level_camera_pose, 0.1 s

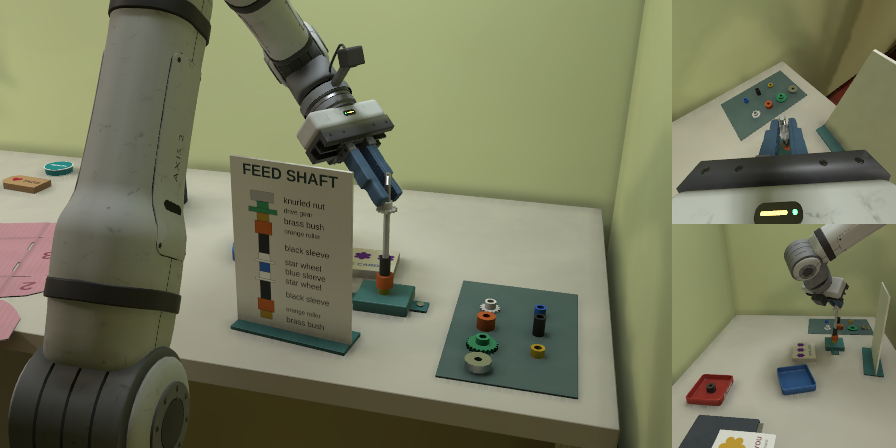R 61 332 900, 50 64 -58, -76 0 -65, 12. Camera 483, 0 38 92, 100 0 0
R515583475550564442424500435012

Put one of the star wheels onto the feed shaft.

R515592475550564442424500435008
